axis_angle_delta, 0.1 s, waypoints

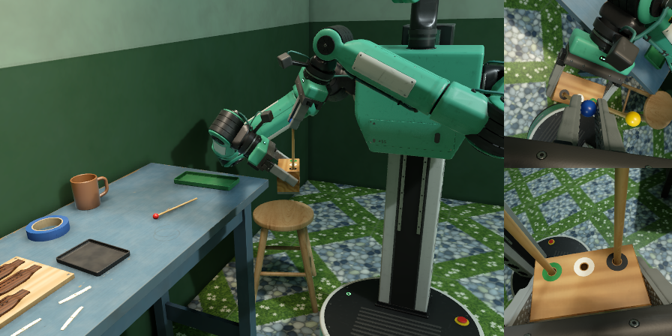R 416 -253 169, -28 75 -60, 94 35 0, 96. L 443 -237 316, -7 -47 -88, -84 -46 31, 16. Camera 1425 141 583, -84 -42 -34, -44 90 -4

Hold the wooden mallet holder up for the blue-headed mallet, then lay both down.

right position: 0.0 -0.1 0.2; rotation: 0.79 -0.56 -0.26 0.6; gripper: 8.6
left position: 0.1 0.0 -0.1; rotation: -0.75 0.66 0.04 0.4; gripper: 3.2
